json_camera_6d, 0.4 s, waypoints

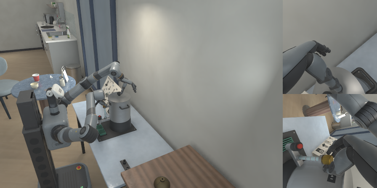R -312 88 1631, 40 55 73, -68 -36 64, 33, tips 16 22 123, 26 71 125, 6 72 125, -13 40 67. L -108 -19 1615, -2 89 46, -93 16 -34, 96, tips 17 13 122, 29 -106 123, 6 -107 125, -18 -107 121. Base. Camera 1115, 2 -89 -46
{"right": {"position": [-0.312, 0.088, 1.631], "rotation": [-0.616, 0.752, -0.235, -0.680, -0.357, 0.641], "gripper": 0.033, "thumb": [0.016, 0.022, 0.123], "index": [0.026, 0.071, 0.125], "middle": [0.006, 0.072, 0.125], "ring": [-0.013, 0.040, 0.067]}, "left": {"position": [-0.108, -0.019, 1.615], "rotation": [0.376, 0.437, -0.817, -0.926, 0.158, -0.342], "gripper": 0.096, "thumb": [0.017, 0.013, 0.122], "index": [0.029, -0.106, 0.123], "middle": [0.006, -0.107, 0.125], "ring": [-0.018, -0.107, 0.121]}, "base": [0.000, 0.000, 0.000]}

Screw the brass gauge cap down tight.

{"right": {"position": [-0.311, 0.088, 1.630], "rotation": [-0.223, 0.871, -0.437, -0.967, -0.142, 0.212], "gripper": 0.024, "thumb": [0.016, 0.027, 0.123], "index": [0.026, 0.067, 0.125], "middle": [0.006, 0.067, 0.125], "ring": [-0.013, 0.040, 0.067]}, "left": {"position": [-0.108, -0.019, 1.615], "rotation": [0.376, 0.437, -0.817, -0.926, 0.157, -0.343], "gripper": 0.096, "thumb": [0.017, 0.013, 0.122], "index": [0.029, -0.106, 0.123], "middle": [0.006, -0.107, 0.125], "ring": [-0.018, -0.107, 0.121]}, "base": [0.000, 0.000, 0.000]}
